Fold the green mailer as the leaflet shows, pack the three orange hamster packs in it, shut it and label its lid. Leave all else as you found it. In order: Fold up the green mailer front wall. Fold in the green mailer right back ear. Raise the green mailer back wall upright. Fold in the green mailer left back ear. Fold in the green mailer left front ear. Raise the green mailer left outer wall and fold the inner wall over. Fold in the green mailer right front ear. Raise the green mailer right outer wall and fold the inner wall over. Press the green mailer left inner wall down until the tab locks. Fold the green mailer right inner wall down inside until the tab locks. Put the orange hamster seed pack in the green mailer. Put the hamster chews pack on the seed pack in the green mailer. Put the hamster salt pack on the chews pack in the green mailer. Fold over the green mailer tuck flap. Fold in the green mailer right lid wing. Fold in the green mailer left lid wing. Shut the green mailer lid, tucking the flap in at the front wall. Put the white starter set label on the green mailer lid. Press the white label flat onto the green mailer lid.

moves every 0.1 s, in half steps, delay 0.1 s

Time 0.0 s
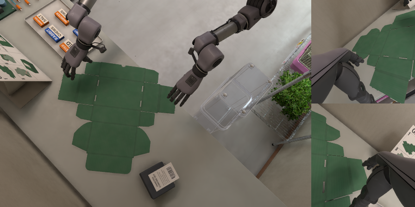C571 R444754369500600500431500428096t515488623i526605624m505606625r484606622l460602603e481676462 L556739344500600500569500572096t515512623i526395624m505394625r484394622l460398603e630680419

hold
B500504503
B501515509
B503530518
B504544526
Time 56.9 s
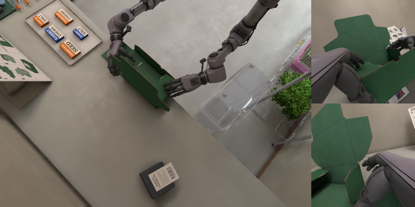C571 R494766382555552434437474427096t517476617i526606624m505603626r484604622l466575611e540749490 L553761359437578501570555545091t515507624i525400625m505401625r484394620l461402605e646752434

R458482583524500478500t499501500i500499500l497514496 Lr503533502
R481486583515500484500t499502501i500501500l497512496 Lr503534502
R517494585510500490500i500501500l498510496 Lm500502500r503535502
R547500585t500503501l499507497
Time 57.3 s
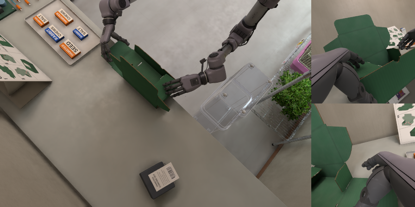C571 R485761400560556443433497426096t515478618i526602625m505606626r484606622l462595607e530748504 L553761358437578501570555545091t515507624i525400625m505402625r484395620l461402605e646752434

R566504586t500503501 Lm500501500
R571504585t500503502
R574504582t500503502 Lm500500501
R576506579497498500500t500503502 Lr503535501
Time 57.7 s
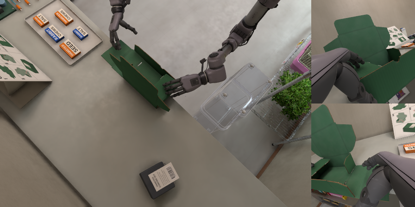C571 R497761418561557444433500426096t515481619i526605625m505606626r484606622l461600604e536747526 L553761358437578501570555545091t515507624i525400625m505402625r484395621l461402605e646752434

R576510559496498502500 Lm500499500
R573514532495500504500t500503502 Lm500499500r503536501
R568512498
R560508473t500503502 Lm500499500
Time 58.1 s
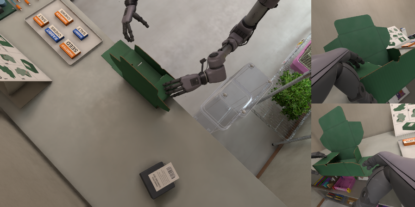C571 R512763429560556443433496426096t515484622i526605625m505606626r484606622l461600604e549744542 L553761358437578501570556545091t515507624i525400625m505401626r484395621l461402605e646752434

R537504470t500503501
hold
R502502504 Lr503536500
L507534510
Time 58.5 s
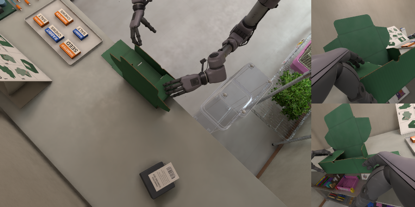C571 R521764424560556443433496426096t515488623i526605625m505606626r484606622l461600604e563748532 L553761358437578501570556545092t515507624i525400625m505400626r484395621l461402605e646752434

hold
Lr503533500
R505502506 L510532510
R506504509
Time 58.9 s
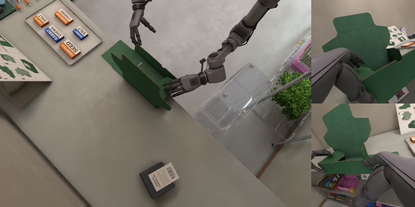C571 R520763425560556443433496426096t515488623i526605625m505606626r484606622l461600604e563748532 L553762359438578502570555545092t515507624i525400625m505400626r484399621l461402605e645752434

R507506510 Lr503532500
Lr503532501
hold
hold
